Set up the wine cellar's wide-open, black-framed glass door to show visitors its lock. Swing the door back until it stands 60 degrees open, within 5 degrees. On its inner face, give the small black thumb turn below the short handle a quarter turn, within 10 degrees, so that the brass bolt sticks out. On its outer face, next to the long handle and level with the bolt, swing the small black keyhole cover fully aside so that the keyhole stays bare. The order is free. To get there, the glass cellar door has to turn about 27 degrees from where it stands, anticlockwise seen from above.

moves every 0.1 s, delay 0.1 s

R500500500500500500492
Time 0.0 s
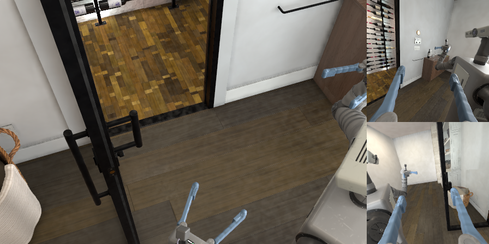C554 R617726448409507459459501591124e658802485 L522728357552507585585503447124e506803283

R497502501499500500500
R492505502498500499484
R483512505495500498500
R472518507492501497475
R461525510489501496500
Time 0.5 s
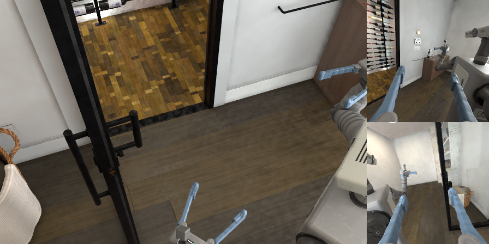C554 R611729449409507459459506591099e656807482 L522728357552507585585503447124e506803283

R452531512487501495492
R447535513486501494500e487537465
R445536513485501493492e487534465
R444536513484502493500e488530466
R444536512484502493492e489526467
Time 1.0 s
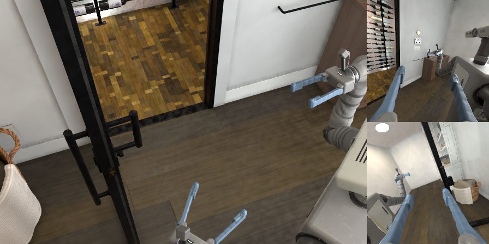C554 R589744455409505458461529587083e651823467 L522728357552507585585503447124e506803283

R443535512485502493500e487522469
R442535510485502493492
R442535510485502493500
R442535509485502494492
R441534508484502494500e477512475
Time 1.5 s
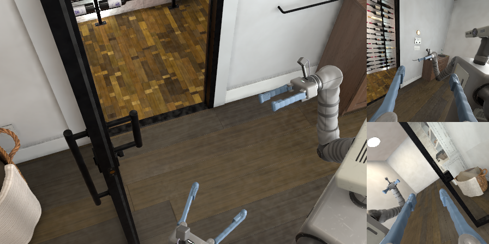C554 R564759459409504458466552578059e644831455 L522728357552507585585503447124e506803283

R440534507484502493492e473510476
R440533505484502493500e471508478
R440533505485502493491e471505479
R440532503485502493500e469504479
R439531502485502493500
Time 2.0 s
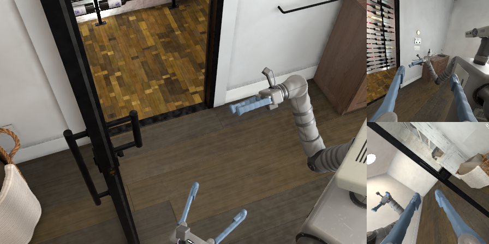C554 R538774462409502459473572564042e632834445 L522728357552507585585503447124e506803283

R438530500485502493500
R438530500484502493500
R438529498484502494500e463496479
R438528496484502494500e462494478
R437527493485502493500e461491479
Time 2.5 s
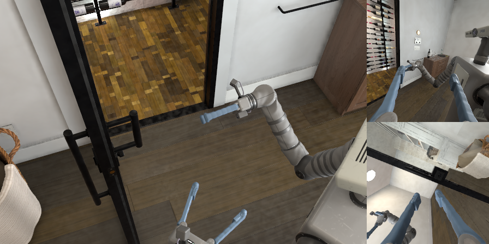C554 R511786461409501459481587545042e617833437 L522728357552507585585503447124e506803283

R437526492485502493500e461488481
R437524490485502493500e461486481
R437523487484502493500e466485487
R437522484485502493500e470484493
R437521483485502493500e472483498
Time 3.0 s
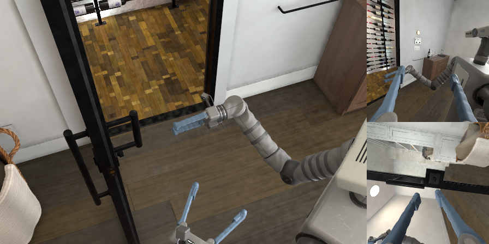C554 R486796457408501460490596525042e603829431 L522728357552507585585503447124e506803283

R437519480485502494500e473481501
R438517478485502494500e471479501
R440514476488502495500e471476502
R443512476491501496500e470474503
R448509477494501497500e471472504
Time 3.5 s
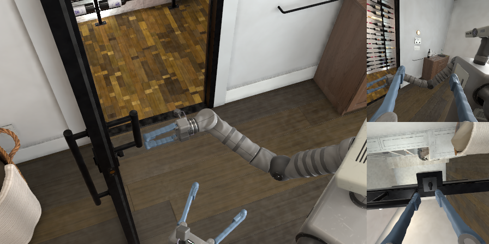C554 R457804446408500461498600503042e588818431 L522728357552507585585503448124e506803283

R454506479e473471505
R462503484e476473504
R469501488499501499500e479475502
R478501493
R485500495
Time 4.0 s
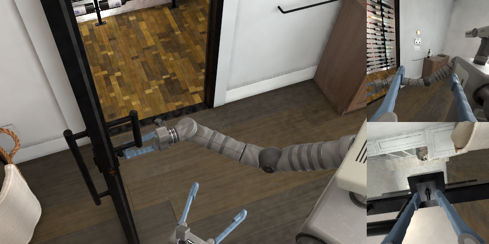C554 R441806439408500461500600500042e579808432 L522728357552507585585503447124e506803283

R491500497
hold
hold
hold
R497500500
R495500500500500500460
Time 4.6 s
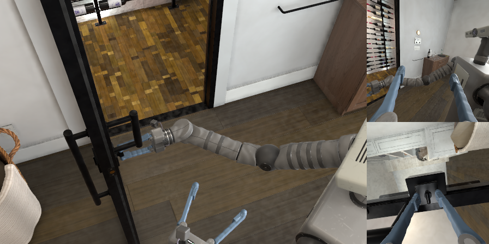C554 R438806438408500462500600500042e576804432 L522728357552507585585503447124e506803283

R496500500500500500460
R498501499500500500460
hold
R500500500500500500460
hold
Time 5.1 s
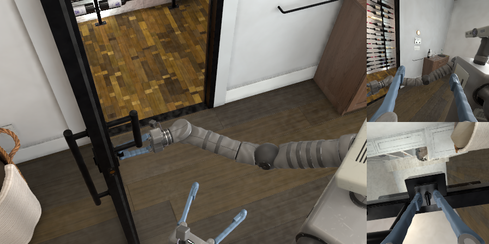C554 R437806438408500462500600500011e575802433 L522728357552507585585503447124e506803283

hold
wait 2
R500500500
R500500500501500500500
R500500500505500502500
R500500500511500505500
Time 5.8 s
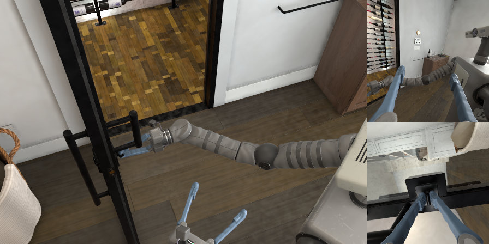C554 R437806438408500462500600500010e575802433 L522728357552507585585503447124e506803283

R500500500522500509500
R500500500532500513500
R500500500539500516500
R500501500542500517500
R500501500543500518500
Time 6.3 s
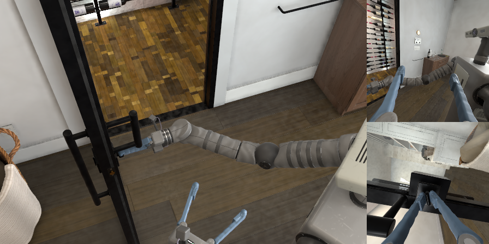C554 R437806438408500462484591539010e575802433 L522728357552507585585503447124e506803283

R500501500544500518500
R500501500544500518500
R500502501544500518500
R500502501543500517500e500499501
R500502501540500516500
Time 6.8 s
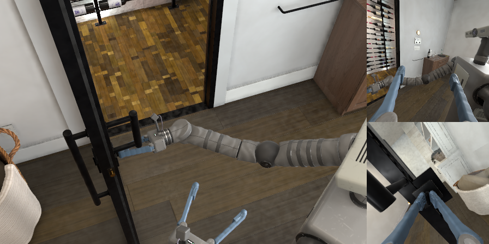C554 R437806438408499462464534587010e576802435 L522728357552507585585503447124e506803283

R500502501532500512500
R499502501523500509500
R499502502513500504500
R499502502506500502536
hold
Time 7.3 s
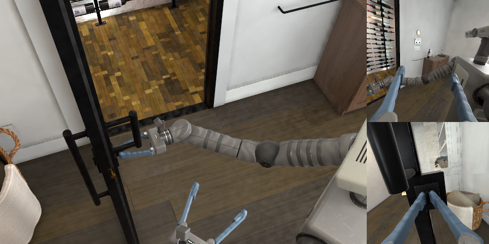C554 R437806438408499462462500592010e576802435 L522728357552507585585503447124e506803283

hold
hold
R500500500500500499500
hold
R500500500
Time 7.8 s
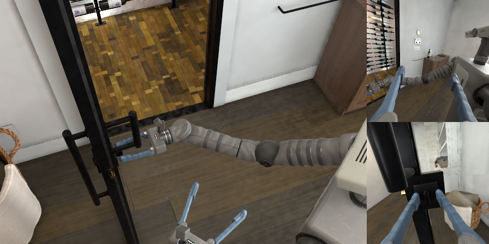C554 R437806438408500462462500592046e576802436 L522728357552507585585503447124e506803283

hold
hold
R504500502
R508500504500501499507
R517500507500502497500
R525499510501503495514
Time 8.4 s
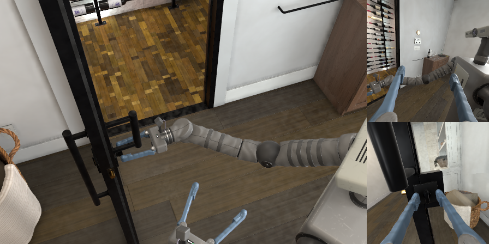C554 R439806439407502463463500593046e579806436 L522728357552507585585503447124e506803283

R535497512501506491500e536534511
R542493512502508488519e540533514
R546487508502509485500e538527515
R547481506502511483508e530518516
R545474502502512481500e520506519
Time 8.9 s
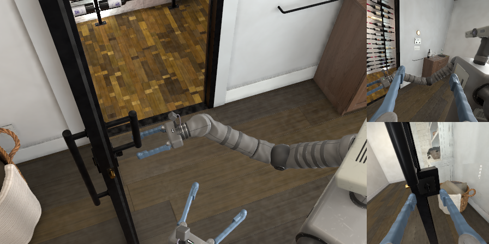C554 R457803443406520474474503597075e595819442 L522728357552507585585503447124e506804283

R542468498502512481500e512489538
R535461492502512482500e507455574
R528460489502511482500e500422594
R519460488502511481500e486400583
R510460490502512480500e471396551
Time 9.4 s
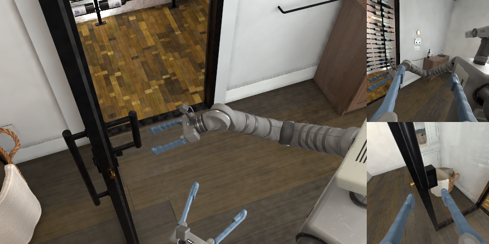C554 R471788440410543490491504600075e598808462 L522728357552507585585503447124e506804283

R496461491502512480500e459398520
R483463492502512480500e454402498
R472471495502510483500e457412484
R465479498502508486500e463425475
R466489502501505491500e472446474
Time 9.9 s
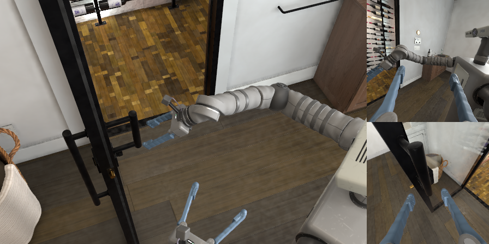C554 R464773436427568507511501599075e579759470 L522728357552507585585503447124e506803283

R469494503501503495500e480464477
R477498503e488479484
R484499502e493487490
R491500501
hold
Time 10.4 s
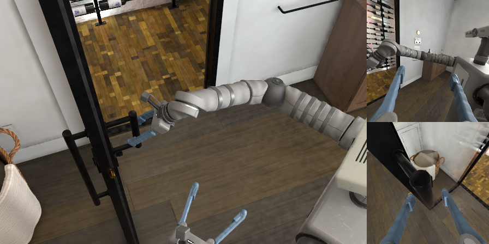C554 R454771438430571510514500599075e573748463 L522728357552507585585503447124e506803283

hold
hold
R499500500500500500460
R498499500500500500460e500495500
R498499500500500500460e500494500
R499499501500500500460
